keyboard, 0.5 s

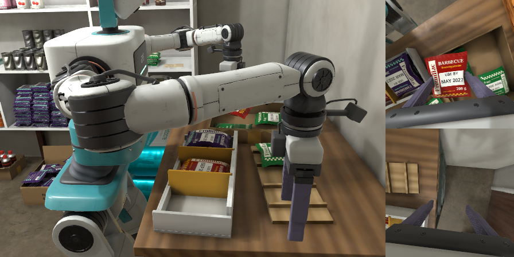R 170 393 496, 0 100 0, -14 0 -99, 102. L 131 422 1168, 0 100 0, 43 0 90, 97. Base. Camera 560, -1 40 91, 100 3 0

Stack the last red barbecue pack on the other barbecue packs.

L> a31 r3 s86 e44 x2
